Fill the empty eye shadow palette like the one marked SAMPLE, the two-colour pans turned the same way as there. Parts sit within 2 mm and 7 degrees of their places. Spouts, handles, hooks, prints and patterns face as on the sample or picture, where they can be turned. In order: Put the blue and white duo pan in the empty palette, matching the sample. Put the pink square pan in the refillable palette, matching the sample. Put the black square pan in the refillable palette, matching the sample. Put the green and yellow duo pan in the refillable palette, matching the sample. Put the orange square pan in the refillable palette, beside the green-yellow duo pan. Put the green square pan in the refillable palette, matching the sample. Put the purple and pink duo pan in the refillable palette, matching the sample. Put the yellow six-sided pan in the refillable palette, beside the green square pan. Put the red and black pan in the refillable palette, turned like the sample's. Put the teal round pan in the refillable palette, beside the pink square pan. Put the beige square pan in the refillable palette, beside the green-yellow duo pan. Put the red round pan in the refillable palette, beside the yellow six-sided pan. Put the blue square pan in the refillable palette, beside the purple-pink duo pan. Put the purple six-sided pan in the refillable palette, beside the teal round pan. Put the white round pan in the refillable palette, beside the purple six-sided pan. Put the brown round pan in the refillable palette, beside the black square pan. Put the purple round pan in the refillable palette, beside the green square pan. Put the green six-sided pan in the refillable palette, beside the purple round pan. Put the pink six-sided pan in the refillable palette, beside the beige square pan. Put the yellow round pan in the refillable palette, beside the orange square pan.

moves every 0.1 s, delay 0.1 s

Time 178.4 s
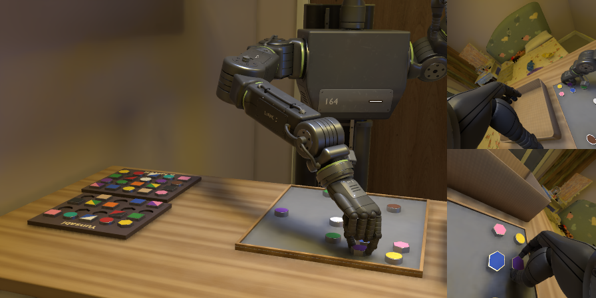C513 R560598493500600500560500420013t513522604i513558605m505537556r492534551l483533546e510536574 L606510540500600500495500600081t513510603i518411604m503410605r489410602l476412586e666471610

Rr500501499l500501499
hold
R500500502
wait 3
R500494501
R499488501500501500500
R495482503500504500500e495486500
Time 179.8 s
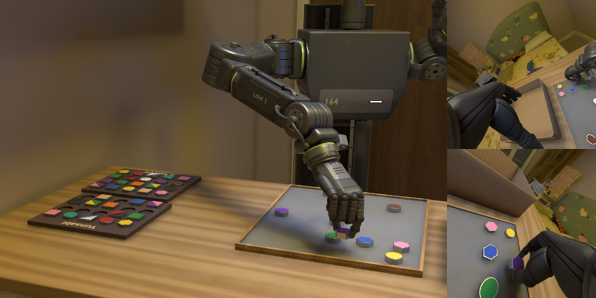C513 R549590497500600500545500411013t513522604i513558605m505537556r492535550l482534545e498527578 L606510540500600500495500600081t513510603i518411604m503410605r489410602l476412586e666471610

R433497528500521500500e452488531
R430499529501521500500e455490533
R430499529501521500500e458493535
R430499528501521500500e460497538
R430499528500522501500e463501539
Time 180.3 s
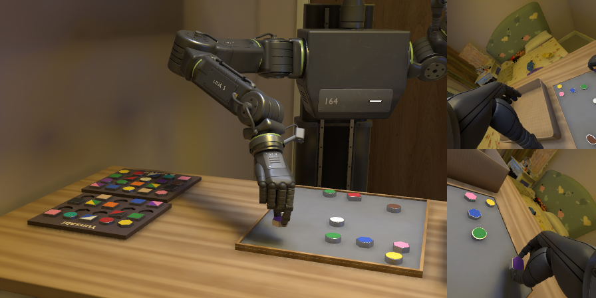C513 R521590508501600500517500401013t513522604i513558605m505537556r492535550l482534545e479523593 L606510540500600500495500600081t513510603i518411604m503410605r489410602l476412586e666470610

R429499528500522501500e467501539
R430500529500522501500
R430499528500521500500
R430500529501521500500
R430499528501521500500
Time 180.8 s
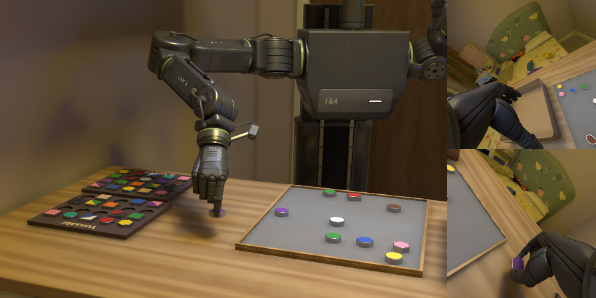C513 R492590519501600500487500401013t513522604i513558605m505537556r492535550l482534545e466525610 L606510540500600500495500600081t513510603i518411604m503410605r489410602l476412586e666471610

R430499528501521501500
R430499528500521501500
R430499528500521501500
R430499529500522501500
R430499529500522500500
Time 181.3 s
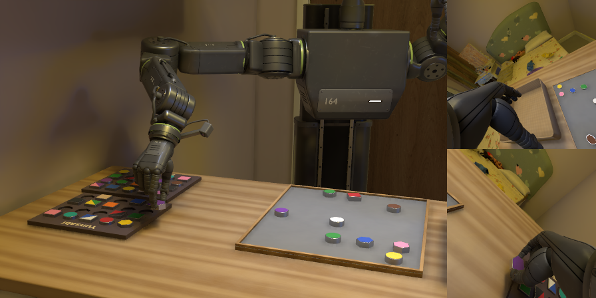C513 R464590530500600500458500409013t513522604i513558605m505537556r492535550l482534545e460528625 L606510540500600500495500600081t513510603i518411604m503410605r489410602l476412586e666471610

R431499528500522500500
R433499527500521500500
R436500526500521501500
R445503523501520501500
R455507519500518501500
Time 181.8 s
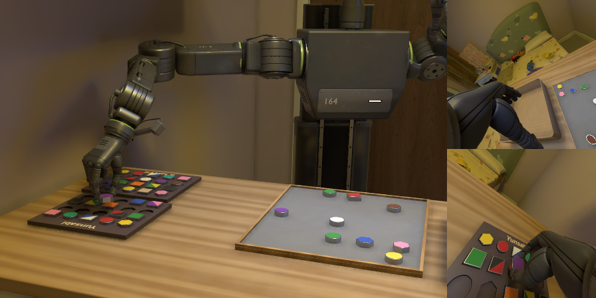C513 R437590541501600500433500426013t513522604i513558605m505537556r492535550l482534545e458530633 L606510540500600500495500600081t513510603i518411604m503410605r489410602l476412586e666471610

R469509513500514501500
R481509509500510501500
R490507505500506501500
R496505503
R499504501
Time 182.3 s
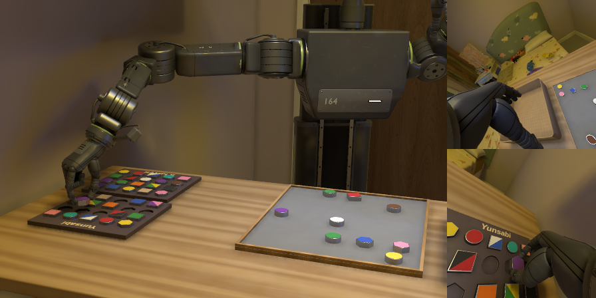C513 R428594544500600500423500436013t513522604i513558605m505537556r492535550l482534545e458531632 L606510540500600500495500600081t513510603i518411604m503410605r489410602l476412586e666471610

hold
hold
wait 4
R502499501t501506499r500501499
hold
hold
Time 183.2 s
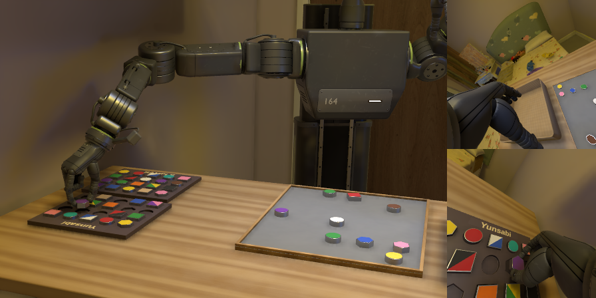C513 R428595544500600500423500436012t513523604i513558605m505537556r492535550l482534545e458531632 L606510540500600500495500600081t513510603i518411604m503410605r489410602l476412586e666471610

hold
R501501501500501500500
R501505501500502500500
R501506501
R501506501
R501504501
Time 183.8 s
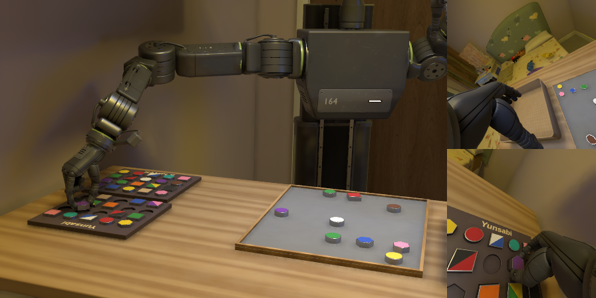C513 R428596544500600500422500437012t513523604i513558605m505537556r492535550l482534545e458531631 L606510540500600500495500600081t513510603i518411604m503410605r489410602l476412586e666471610

R501503501
hold
hold
hold
hold
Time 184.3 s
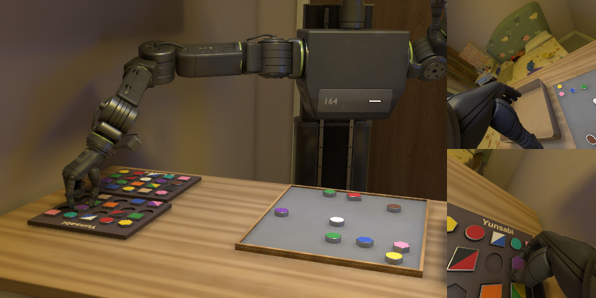C513 R428598544500600500422500437012t513523604i513558605m505537556r492535550l482534545e458531631 L606510540500600500495500600081t513510603i518411604m503410605r489410602l476412586e666471610

Rt500503500i500497500
Rt501500500i500499500
Rt500499500i500501500
Rt500498500i500502500
Rt500498500i500503500
Ri500502500
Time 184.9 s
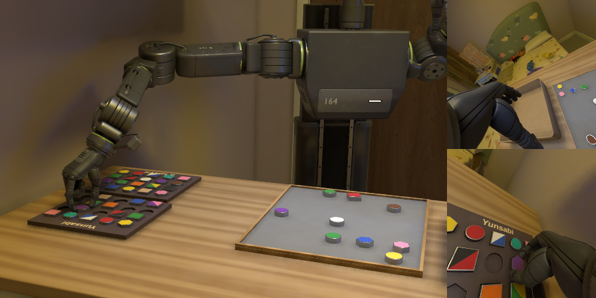C513 R428598544500600500422500437016t513520605i513561605m505537556r492535550l482534545e458531631 L606510540500600500495500600081t513510603i518411604m503410605r489410602l476412586e666471610

hold
Rt500498500i500499500m500500502r500500502l500500501
R501498501i500499500m500500504
R501496501m500500504l500500501
R501492501m500500503r500500502l500500502
R501487501t500499500m500500502l500500502
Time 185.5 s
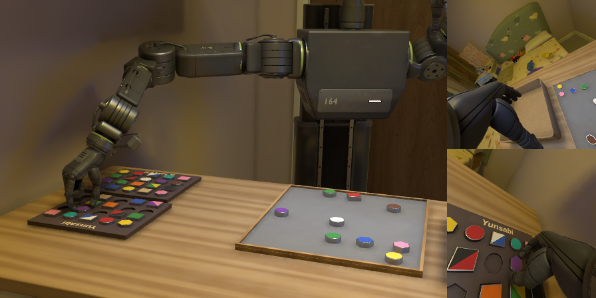C513 R428597544500600500422500437018t513518604i513561605m505536560r492535552l482533547e458531631 L606510540500600500495500600081t513510603i518411604m503410605r489410602l476412586e666471610

R505483501500499500500t500497500i500503500m500500502
R510480500500497500500r499500502l500500501
R521482499500494500500i500502500l500500501
R534486497500490500500l500500501
R549491495500488500500r500499501
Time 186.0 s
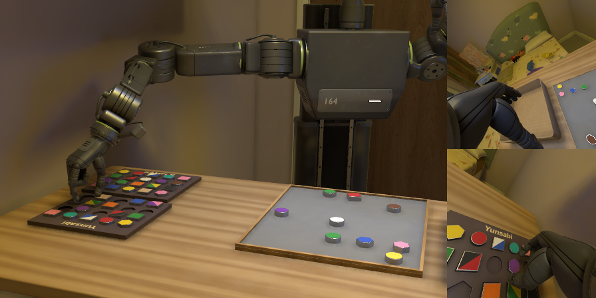C513 R433591544500600500426500433022t513516604i513564606m505536562r491535554l482533549e458530634 L606510540500600500495500600081t513510603i518411604m503410605r489410602l476412586e666471610

R561495493500487500500
R570497492500486500500
R574498492500486500500
R576499492500486499500
R577499492500486499500
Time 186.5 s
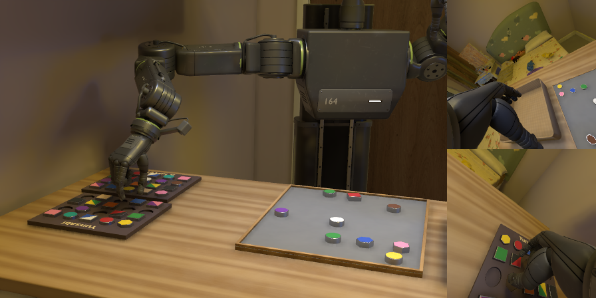C513 R460589540499600500440500420022t513515604i513564606m505536562r491534555l482533549e458530632 L606510540500600500495500600081t513510603i518411604m503410605r489410602l476412586e666471610

R577499492500486499500
R577499492500486499500e508494470 Le499500499
R577500492500486499500e511493466
R577499492500486500500e513493462
R577499492500486500500e516493460
